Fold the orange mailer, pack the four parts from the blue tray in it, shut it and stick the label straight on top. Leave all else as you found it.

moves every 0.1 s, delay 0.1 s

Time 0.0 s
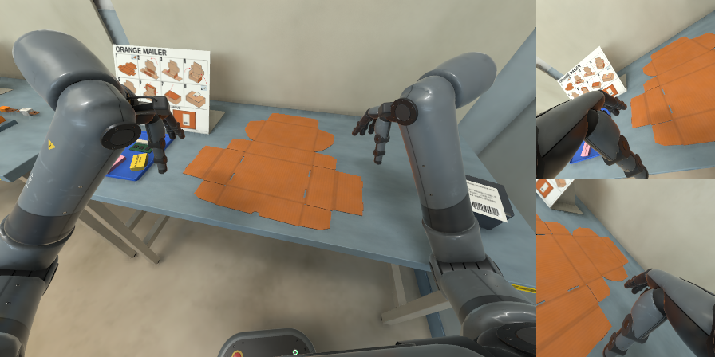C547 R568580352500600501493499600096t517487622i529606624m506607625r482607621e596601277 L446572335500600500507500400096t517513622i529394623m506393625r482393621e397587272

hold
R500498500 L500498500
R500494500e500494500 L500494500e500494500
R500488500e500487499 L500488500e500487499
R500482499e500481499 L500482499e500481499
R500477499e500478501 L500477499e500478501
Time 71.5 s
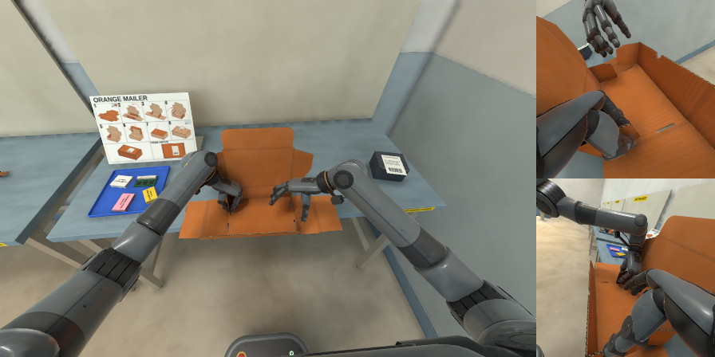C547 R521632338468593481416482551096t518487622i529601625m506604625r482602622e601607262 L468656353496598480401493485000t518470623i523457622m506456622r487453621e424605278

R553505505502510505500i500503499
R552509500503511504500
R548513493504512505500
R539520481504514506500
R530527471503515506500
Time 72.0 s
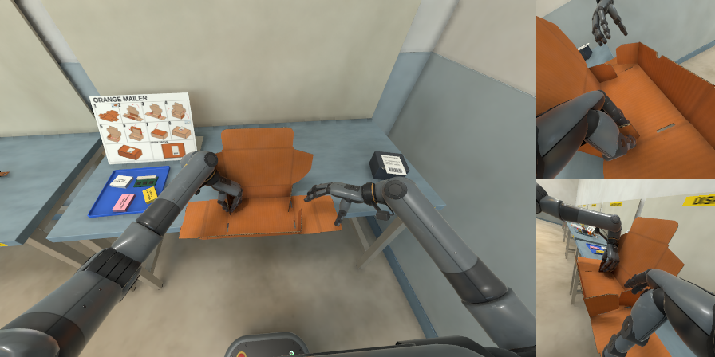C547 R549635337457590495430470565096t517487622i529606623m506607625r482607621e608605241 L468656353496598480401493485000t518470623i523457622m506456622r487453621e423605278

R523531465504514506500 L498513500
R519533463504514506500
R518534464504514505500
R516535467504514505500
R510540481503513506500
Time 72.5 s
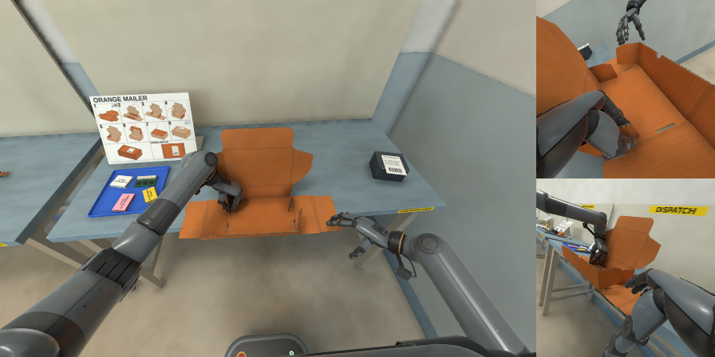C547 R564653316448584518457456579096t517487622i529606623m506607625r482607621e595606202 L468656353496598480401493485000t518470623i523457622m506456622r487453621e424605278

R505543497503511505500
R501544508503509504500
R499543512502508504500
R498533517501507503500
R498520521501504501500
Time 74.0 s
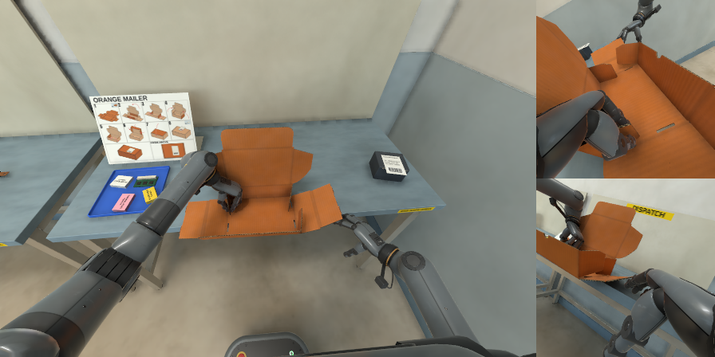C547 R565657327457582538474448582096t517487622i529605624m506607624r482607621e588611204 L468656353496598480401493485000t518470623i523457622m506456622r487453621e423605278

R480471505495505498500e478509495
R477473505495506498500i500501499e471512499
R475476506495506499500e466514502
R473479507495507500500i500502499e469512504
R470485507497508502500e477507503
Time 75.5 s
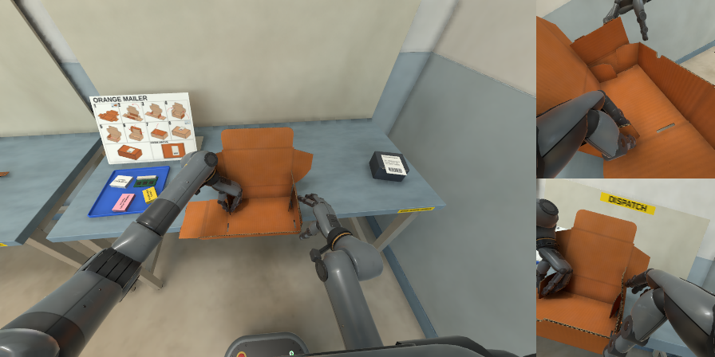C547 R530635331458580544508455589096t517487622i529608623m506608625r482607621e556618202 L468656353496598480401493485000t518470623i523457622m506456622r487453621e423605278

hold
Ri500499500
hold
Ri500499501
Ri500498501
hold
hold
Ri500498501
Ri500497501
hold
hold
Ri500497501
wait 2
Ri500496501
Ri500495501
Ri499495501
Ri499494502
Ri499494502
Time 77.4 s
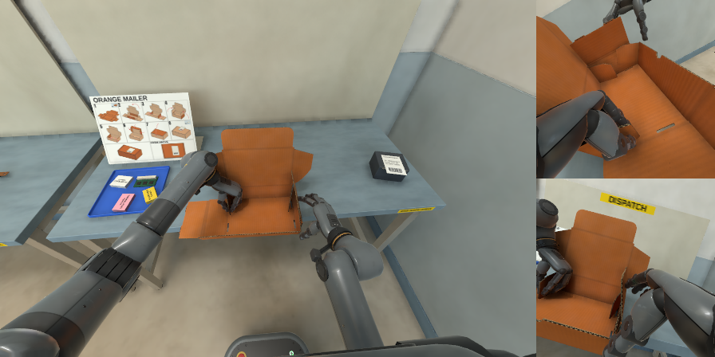C547 R530635331458580544507455589096t517487622i529605623m506608625r482607621e556618202 L468656353496598480401493485000t518470623i523457622m506456622r487453621e423605278

Ri499492502
Ri499492502
Ri499493502
Ri499493502
hold
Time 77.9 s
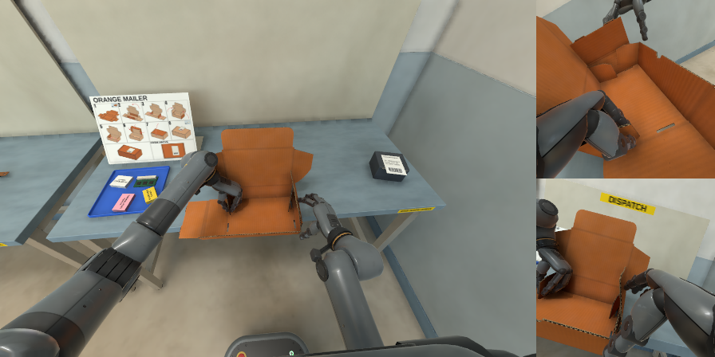C547 R530635331458580544507455589096t517487622i528600625m506608625r482607621e556618202 L468656353496598480401493485000t518470623i523457622m506456622r487453621e423605278

Ri499493501
hold
hold
Ri500495501
hold
hold
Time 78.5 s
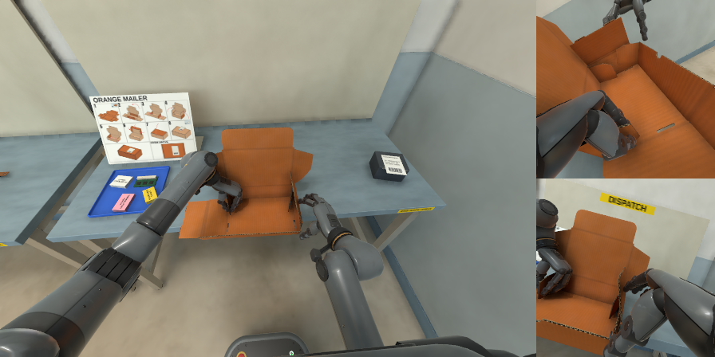C547 R530635331458580544508455589096t517487622i528595626m506608625r482607621e556618202 L468656353496598480401493485000t518470623i523457622m506456622r487453621e423605278

hold
Ri500496501
Ri500497501
hold
Ri500499500
Ri500501499
hold
Ri500502499
Ri500501500
hold
Ri500499500
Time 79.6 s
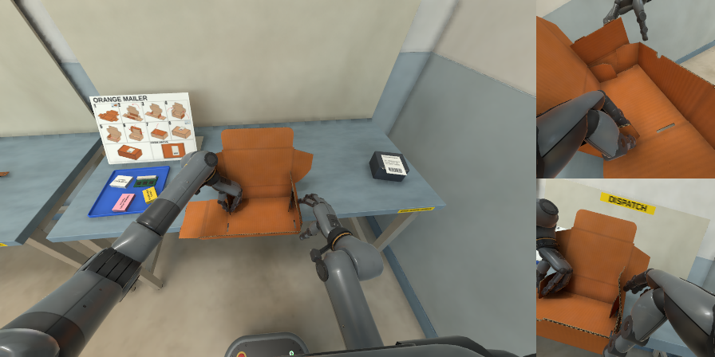C547 R530636331458580544507455589096t517487622i528597625m506608625r482607621e556618202 L468656353496598480401493485000t518470623i523457622m506456622r487453621e423605278

Ri500499500
hold
hold
Ri500498501
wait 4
Ri500499500
hold
Ri500500499
Ri500500499
Ri500500501
Ri500499501
Ri500498501
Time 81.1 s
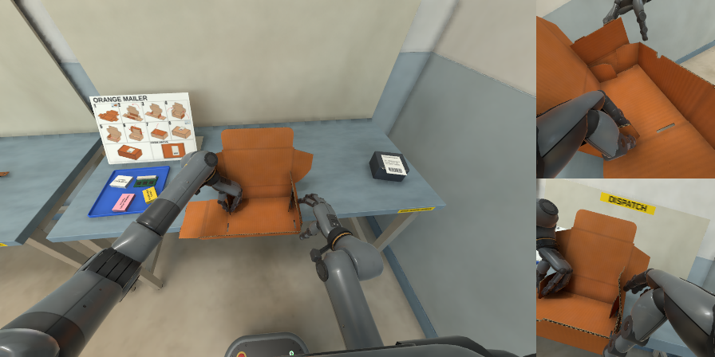C547 R530636331458580544507455589096t517487622i528597625m506608625r482607621e556618202 L468656353496598480401493485000t518470623i523457622m506456622r487453621e423605278

Ri500499500
hold
Ri500500499
hold
Ri500501499
Ri500501500
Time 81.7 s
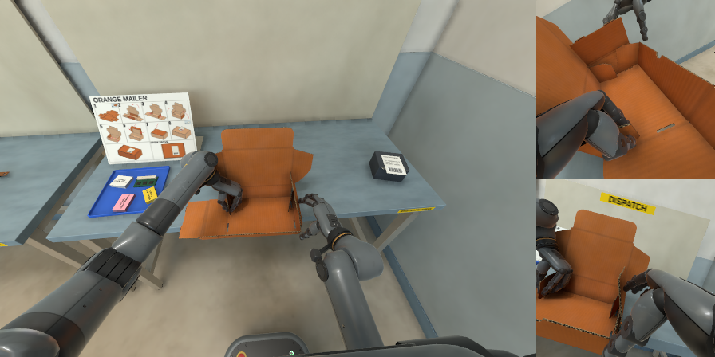C547 R530636331458580544507455589096t517487622i528598625m506608625r482607621e557618202 L468656353496598480401493485000t518470623i523457622m506456622r487453621e423605278

Ri500500501
Ri500499501
Ri500498500
Ri500497500
Ri500499500
hold
Ri500498501
hold
hold
hold
Ri500499500
Ri500498500
Ri500499500
Ri500499500
Ri500499500
Ri500499500
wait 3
Re514501502
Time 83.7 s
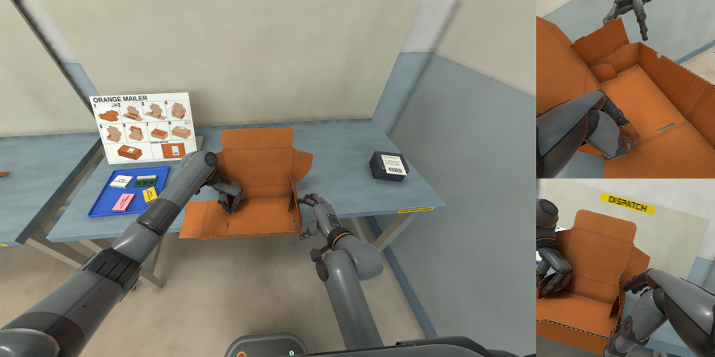C547 R530635331458580544507455589096t517487622i528597625m506608625r482607621e556618202 L468656353496598480401493485000t518470623i523457622m506456622r487453621e423605278

Re529501504
Ri500498501e535500505
Re535498507
R499502503e535497508
Rt500503501i500497501m500499500e534496509
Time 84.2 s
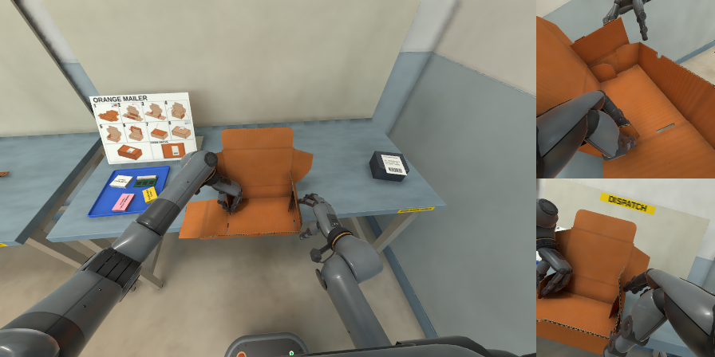C547 R530635331458580544507455589096t517487622i528597626m506608625r482607621e570617203 L468656353496598480401493485000t518470623i523457622m506456622r487453621e423605278

R496503503500501500500t500512502i500497500m500493500r501494500e518498506
R491504504502503500500i500499499m500488500r501489500e494501499
R489504505504503499500i500500499m500489500r501489499
R490504506504502498500t500505500i500499499m500496500r500497499
R492505507504501496500t500499500i500497500m500496500r500496500
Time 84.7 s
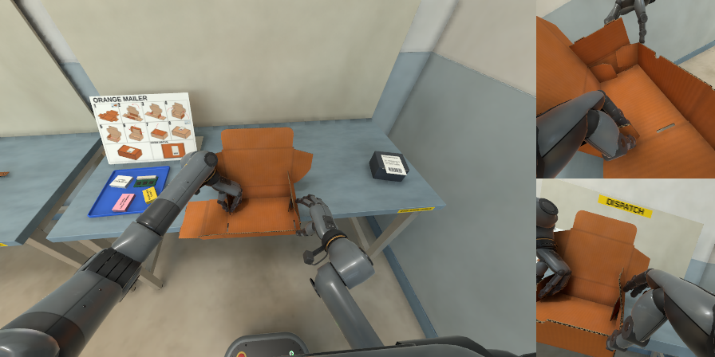C547 R527636332460578549510451587081t517498624i528596625m506596625r483595621e573617205 L468656353496598480401493485000t518470623i523457622m506456622r487453621e423605278

R493505508503501494500t499500500i500499500m500500499e487504502
R493505508502501493500t500510501i500497501m500497500r500495500e489504504
R492504509502502493500t501521501i499492501m500495500e485503503
R492503509502502492500t501524500i499489501m500494500r500498500e487503504
R493504509501500491500t501514500i500493501m500497500e495504507
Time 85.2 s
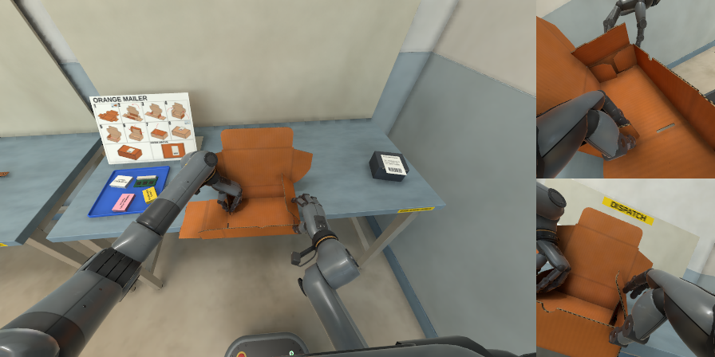C547 R524637335472579555507444583061t516512625i527590626m506590625r483591621e563619205 L468656353496598480401493485000t518470623i523457622m506456622r487453621e423605278

R493504509498499490500t501506499i500495500m500497500r500495500e509506515
R491504508495499490500t501500499i500498499r501494500e519507522
R490506508492498489500t501499499e517507525
R489508507491498488500t502499500e509507526 L498513500
R491509506492498487500t501499500i500501500m500501500
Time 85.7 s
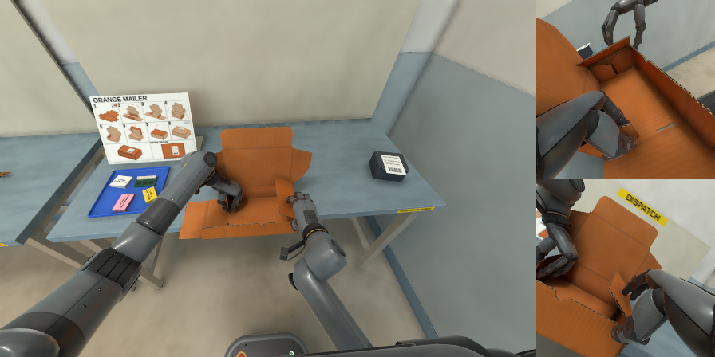C547 R521638336485586549496450587059t516511623i527587625m506587625r484585621e569621213 L468656353496598480401493485000t518470623i523457622m506456622r487453621e423605278

R493509506492499487500t501498500i500501500
R495509505493500488500t501498500i500501500
R496510505494500489500t501498500i500501500
R497507504491499491500t500501500i500498500m500498500r500497500e499504519
R498503501486499493500t500494500i500503500m500504500r499508500e505504529
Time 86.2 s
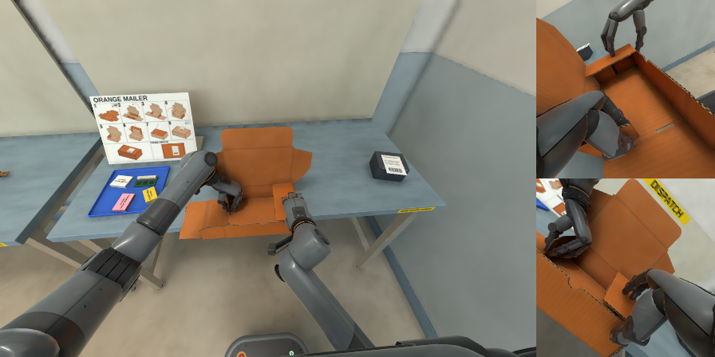C547 R520641337504592539487462591064t517509624i527589625m506589624r484585621e569624222 L468656353496598480401493485000t518470623i523457622m506456622r487453621e423605278

R498501500482498495500t500495500i500501500m500501501r499506500e503503533 L499514500
R498500499480497495500t500493500i500504500m500503501r499508500
R498501500484497496500r500503500
R498503501491498498500
hold
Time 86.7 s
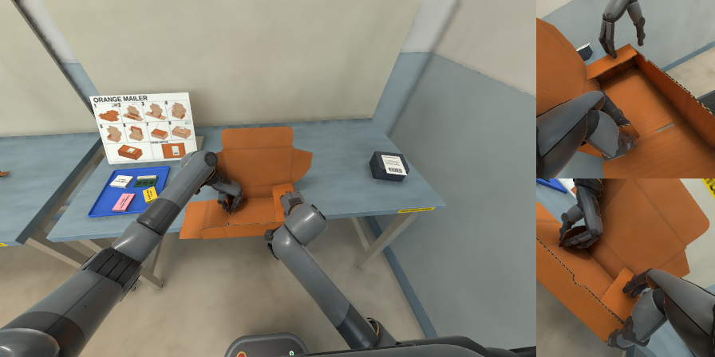C547 R520639335512598515482487598076t517502624i528593625m506595624r483592621e568626237 L468656353496598480401493485000t518470623i523457622m506456622r487453621e424604278

R499505502497499500500i500499500m500497501
hold
Rm500496501
R499502503500500500500m500496500
Rm500495500
hold
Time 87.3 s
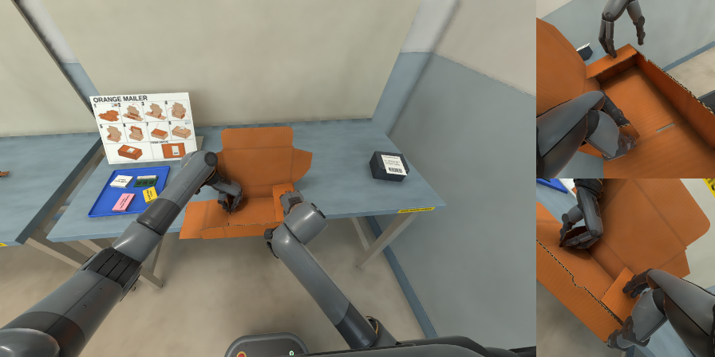C547 R520639336512598516482486597075t517501624i528592625m506593625r483592621e568626237 L468656353496598480401493485000t518470623i523457622m506456622r487453621e424604278

Rm500497500
hold
R500503502497499500500
R500503502494496499500 L498513500
R500504502491494499500e502499513
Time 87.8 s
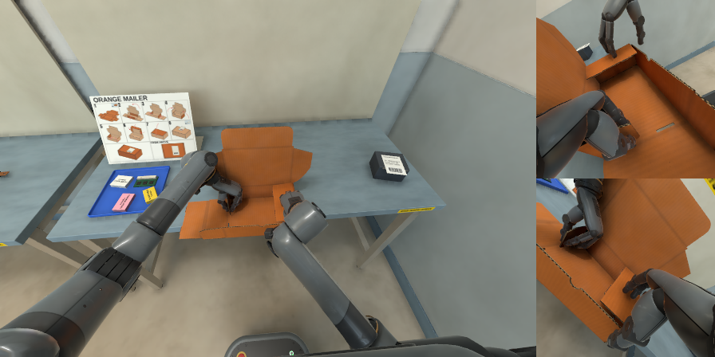C547 R520639336512598515481488597075t517501624i528592625m506593624r483592621e568626237 L468656353496598480401493485000t518470623i523457622m506456622r487453621e424605278

R500504502490494499500e506498517
R500504503489493499500e504498519 L499512499
R500503504486490499500m500497501e502498524
R500502505485488498500e504496528
R501501505485486498500e504495528
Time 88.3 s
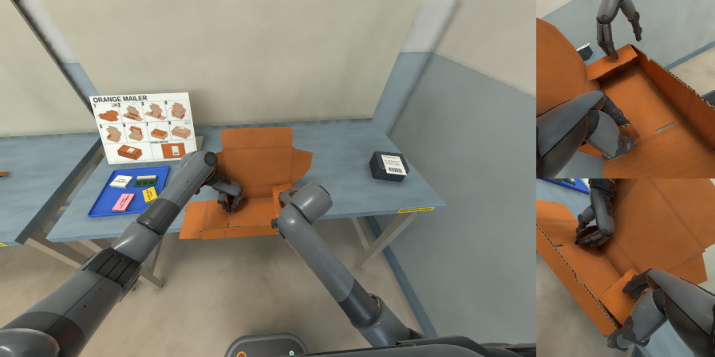C547 R520638336513599499468505595074t517501624i528592625m506591624r483592621e570625247 L468656353496598479401493485000t518470623i523457622m506456622r487453621e424604278

R502501505487485500500m500500501
R502502506491483501500m500501501
R503503506494482502500m500503501
R503503507494481502500m500505501
R503503507495481502500m500506501
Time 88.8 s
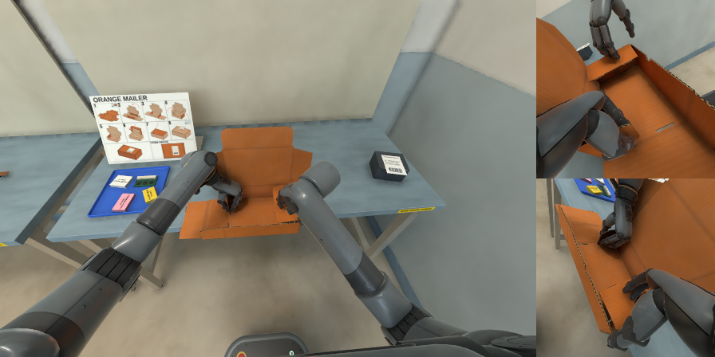C547 R522637338515598489442518580072t517501624i528592625m506587624r483592621e573622257 L468656353496598479401493485000t518470623i523457622m506456622r487453621e424605278

R503504508496481503500m500507501
R503504508497482503500m500508501
R503505508499482502500m500508501
R503505508500481503500
R503505508500481503500m500505500
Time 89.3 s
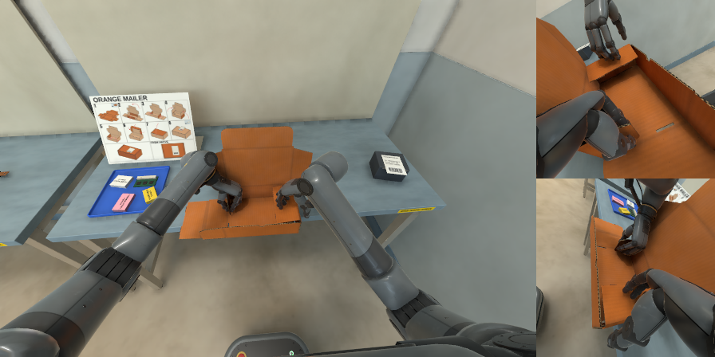C547 R524637341515598491418518555075t517501624i528592625m506593625r483592621e577619263 L468656353496598479401493485000t517470623i523457622m506456622r487453621e424604278

R503505509500482503500m500504500
R503506509501482503500
R502507508501482504500m500502500
R502507508500482505500m500501500
R502507508500482506500
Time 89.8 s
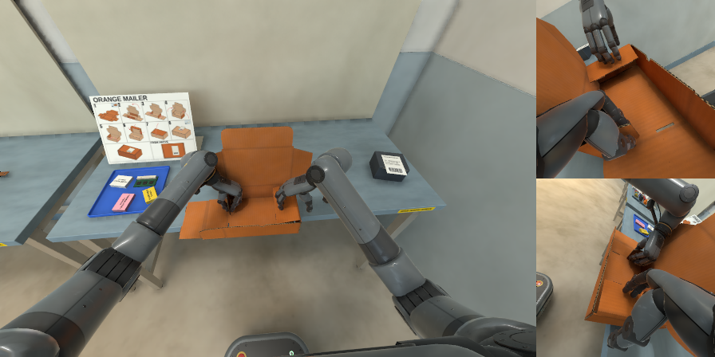C547 R525639344511599498404511525076t517501624i528592625m506596625r483592621e580616267 L468656353496598479401493485000t518470623i523457622m506456622r487453621e424605278

R502508508501482506500m500499500
R502507508501485505500
R501505505500491503500m500498500
R500503503m500498500
Rm500497500
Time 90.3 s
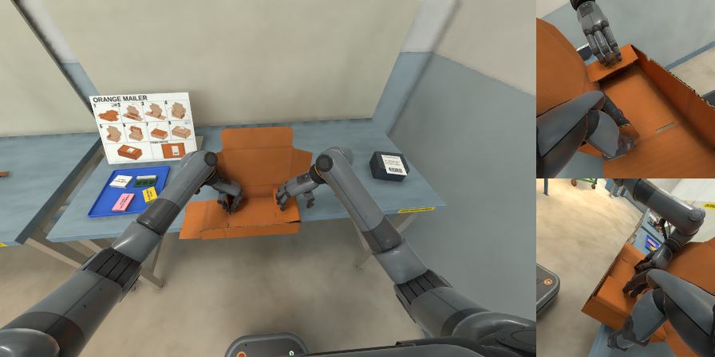C547 R526641347503600501400503501076t517501624i528592625m506595624r483592621e582614271 L468656353496598479401493485000t518470623i523457622m506456622r487453621e424605278

hold
R498504503501499500500t500504500i500496500m500495500r500496500
R495509506505498500500t500510500i499491500m500490500r501490500
R493513509508497501500t500512500i499489500m500488500r501488500
R492514510509497502500t500511500i499489500m500488500r501488500
R493514510510497502500t500510500i499489500m500488500r501488500
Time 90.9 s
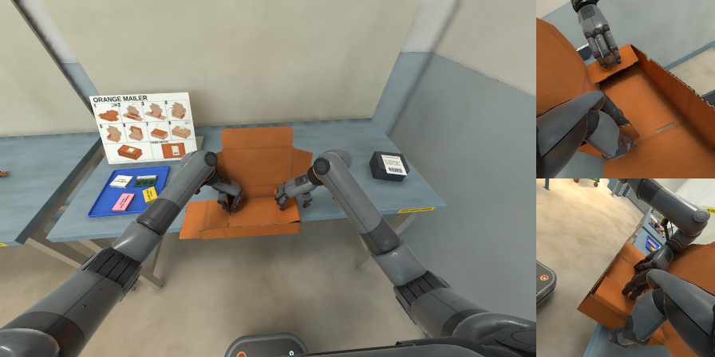C547 R524643349501600509400501499056t517511624i527583625m506585624r484582621e581615270 L468656353496598479401493485000t518470623i523457622m506456622r487453621e424604278

R495513510513498501500t500509500i500501500m500488500r500495500
R498512510516499501500t500498500i500499500m500501500
R501511509517499501500t500502499i500498499m500504500
R502511509517500501500m500503500e501508478
R502510509517500501500t500506500i499494500m500497500r500497500e500508477
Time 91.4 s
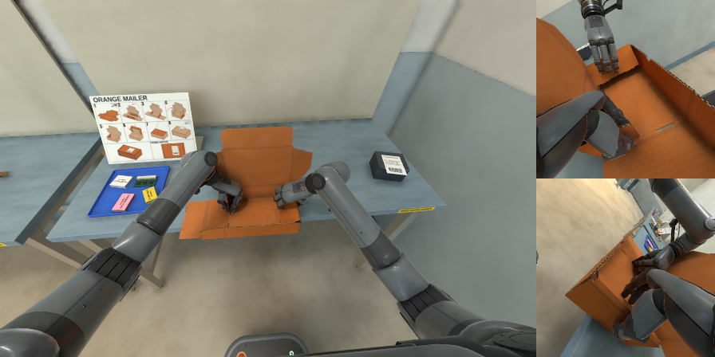C547 R523648354499594535400500496046t517517623i526579624m506579624r485575621e582618261 L468656353496598479401493485000t518470623i523457622m506456622r487453621e424604278

R502509510518500501500t500504500e501506478
R503509510518500500500t500504500i500494500m500497500r500497500e501505479
R504508510517500500500t500504500i500494500m500497500r500497500e500504481
R504508511517500501500m500497500r500497500e500504482
R504507510515500500500t500503499i500494499m500497499r500496500
